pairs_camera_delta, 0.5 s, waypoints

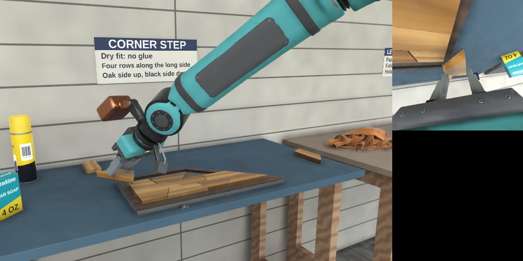R -190 93 791, -59 60 54, -58 14 -80, 42. Camera 325, -1 -98 -20

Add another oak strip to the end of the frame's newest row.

position x=+160 y=-19 z=+83 rotation rx=-3.1 ry=-33.9 rz=-2.3 grip=-12
